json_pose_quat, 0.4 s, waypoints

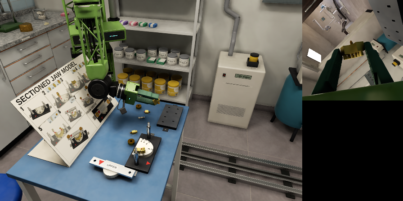R 899 170 989, 38 89 -26, -51 -4 -86, 44. Base. Camera 1601 -105 1513, -77 28 -57, 34 94 -1
{"arm": {"position": [0.899, 0.170, 0.989], "rotation": [0.606, -0.721, 0.336, 0.021], "gripper": 0.044}, "base": [0.000, 0.000, 0.000]}

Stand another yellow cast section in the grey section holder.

{"arm": {"position": [0.903, 0.175, 0.980], "rotation": [0.582, -0.662, 0.469, 0.052], "gripper": 0.035}, "base": [0.000, -0.001, 0.000]}
